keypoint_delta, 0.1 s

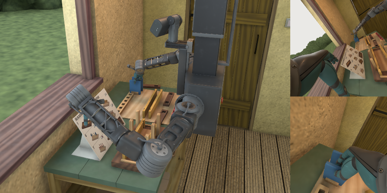R -72 985 2139, -28 96 8, 27 0 96, 7, tips 15 36 124, 24 58 126, 6 58 125, -10 40 63. L -259 671 1123, -6 97 25, 22 26 -94, 96, tips 15 12 123, 21 -106 124, 4 -106 125, -13 -107 122. Base. Camera 1104, 0 46 89, 100 0 0

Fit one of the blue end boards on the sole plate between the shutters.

R500500500502499507498499493t502513496i499494498m500493497r500500497 B500500500
